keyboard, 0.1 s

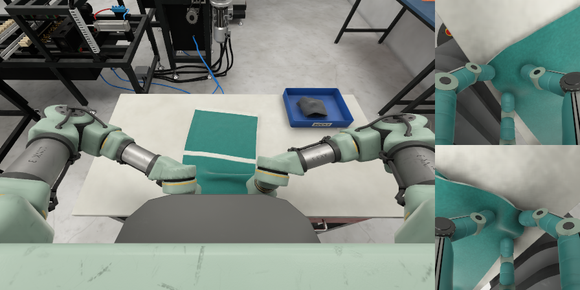R 133 651 192, 0 100 0, 9 0 -100, 34, tips 0 -25 145, 21 12 145, -23 12 145. L -91 650 172, 0 100 1, -9 -1 100, 37, tips 0 27 146, 22 -13 145, -23 -13 146. Base. Head 0 57. Camera 1506, 0 84 54, 100 0 0

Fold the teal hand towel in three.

R> a1 f1 w1 x34 thumb 0 6 -3 index -6 -3 -5 middle 6 -4 -5 L> d1 f1 x37 thumb 0 -6 -4 index -7 4 -5 middle 7 4 -6
